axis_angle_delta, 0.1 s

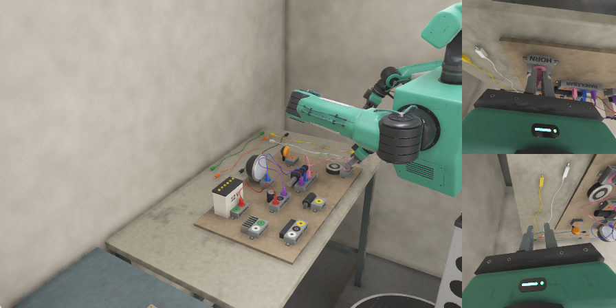R 523 -336 1041, 45 24 -86, -47 88 0, 22. L 427 -113 908, 57 8 -82, -14 99 0, 11. Base. Camera -354 1196 1740, 68 -58 -46, -67 -74 -6

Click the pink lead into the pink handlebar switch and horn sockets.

right position: 0.1 0.0 -0.1; rotation: 0.10 0.98 0.19 0.1
left position: 0.1 0.0 -0.5; rotation: 0.74 0.67 0.03 0.2; gripper: 0.0
